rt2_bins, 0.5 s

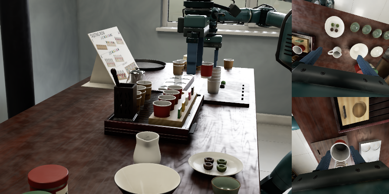R 418 -309 176, -1 0 -100, 100 1 -1, 58. L 381 387 302, 0 0 -100, 0 100 0, 110. Base. Camera 264 1299 476, 24 -93 -27, -97 -26 2

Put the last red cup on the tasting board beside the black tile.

0 191 196 131 128 127 126 122 128 128 128 128 128 128 0 128 128 128
